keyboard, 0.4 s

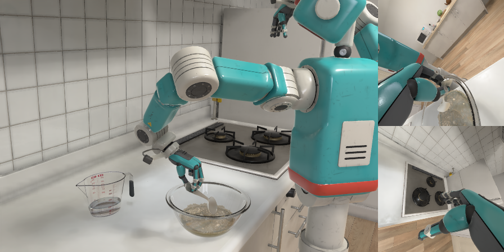R 261 19 1118, 0 100 0, -24 0 97, 63, tips 10 -8 81, 14 69 82, 3 70 83, -8 70 80, -19 69 68. L 19 355 780, 19 98 -10, -93 21 30, 0, tips 7 -25 82, 14 -31 81, 3 -33 82, -6 -28 37, -14 -28 34. Camera 504, 1 26 97, 100 -3 0

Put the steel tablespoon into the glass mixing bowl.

L> f31 w1 i1 q2
